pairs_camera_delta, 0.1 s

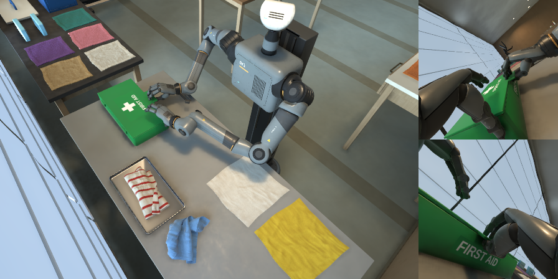R -314 -224 1455, -81 51 29, -52 -38 -77, 8, tips 17 39 121, 25 62 124, 6 65 124, -14 61 121. L -259 -122 1356, -54 13 83, 59 76 26, 96, tips 16 14 121, 29 -106 123, 6 -107 125, -18 -107 121. Base. Camera 1106, 3 -60 -80

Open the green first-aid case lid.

R: position x=+0 y=+0 z=+0 rotation rx=+0.2 ry=+1.3 rz=-1.0 grip=-8 thumb thumb_x=+4 thumb_y=+28 thumb_z=-14 index index_x=-2 index_y=-20 index_z=-8 middle middle_x=+0 middle_y=-12 middle_z=-5 ring ring_x=+0 ring_y=-5 ring_z=-2 | L: position x=-5 y=-6 z=+3 rotation rx=+0.0 ry=-0.1 rz=+0.0 grip=-3 thumb thumb_x=+0 thumb_y=+0 thumb_z=+1 index index_x=+0 index_y=-1 index_z=+0 middle middle_x=+0 middle_y=-1 middle_z=+0 ring ring_x=+0 ring_y=+0 ring_z=+0
